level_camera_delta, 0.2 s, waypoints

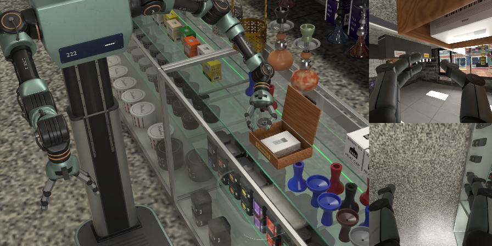R -399 1063 1166, 0 100 0, 92 0 39, 126, tips 0 -75 146, 12 74 147, -12 74 147. L 191 1247 1699, -14 45 -88, 98 -9 -20, 34, tips 0 27 146, 12 -25 147, -12 -24 146. Camera 2253, -4 58 81, 100 7 0

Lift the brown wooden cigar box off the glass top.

R500500500500500500500 L497503525488487507499t500501500i500500500m500499500
